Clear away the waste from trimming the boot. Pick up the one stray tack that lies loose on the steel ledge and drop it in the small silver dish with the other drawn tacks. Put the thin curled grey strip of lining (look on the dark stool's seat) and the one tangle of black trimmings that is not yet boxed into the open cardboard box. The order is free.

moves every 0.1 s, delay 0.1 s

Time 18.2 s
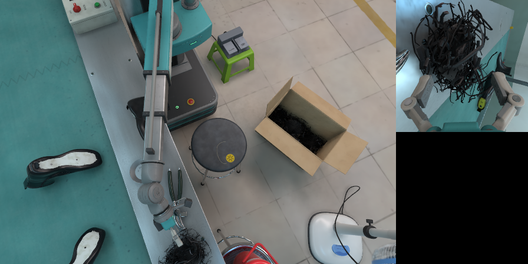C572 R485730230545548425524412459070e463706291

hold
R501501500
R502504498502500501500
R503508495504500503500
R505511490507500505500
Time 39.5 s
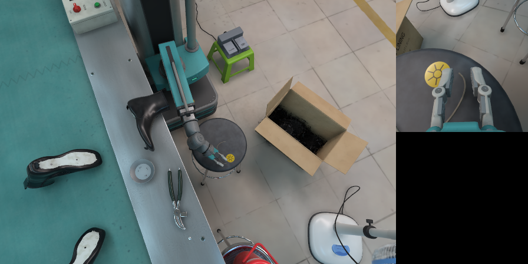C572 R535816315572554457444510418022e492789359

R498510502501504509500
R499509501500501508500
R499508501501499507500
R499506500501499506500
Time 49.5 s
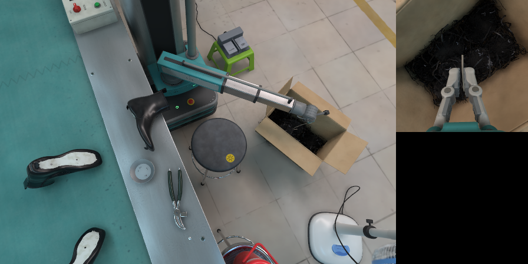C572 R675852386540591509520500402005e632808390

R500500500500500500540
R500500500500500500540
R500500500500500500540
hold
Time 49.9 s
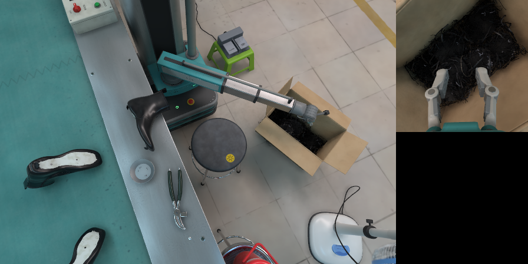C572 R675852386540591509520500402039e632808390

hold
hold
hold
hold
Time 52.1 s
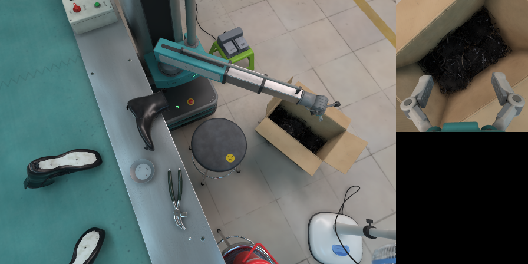C572 R675824386540591509520500402070e632780390

hold
hold
hold
hold
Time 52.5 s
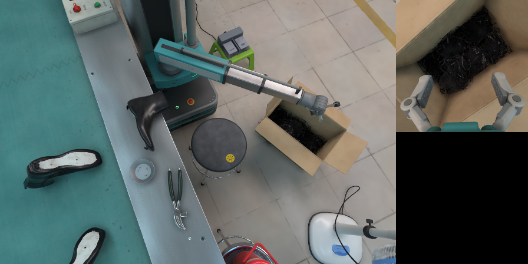C572 R675825386540591509520500402070e632780390

hold
hold
hold
hold
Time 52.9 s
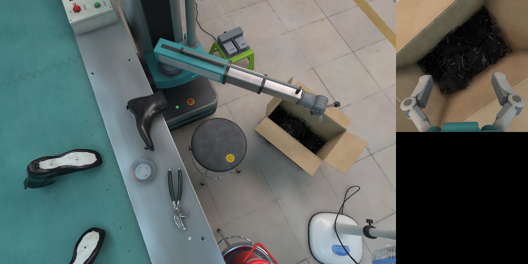C572 R675825386540591509520500402070e632780390

done
